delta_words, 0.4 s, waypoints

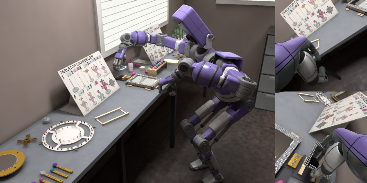R -142 724 1872, 0 100 0, -47 0 -88, 76, tips 15 4 125, 21 96 127, 4 94 125, -12 93 121. L 139 674 1294, 0 100 0, 89 0 -46, 11, tips 17 -28 107, 18 -65 108, 7 -43 74, -10 -40 66. Base. Camera 827, -1 45 89, 100 3 0

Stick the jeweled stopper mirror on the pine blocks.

R right 4 down 50 away 10 tipaway 0 close 15t499511500i500500500m500493500r500498500 L right 0t500500500i500500500m500500500r500500500 B500500500
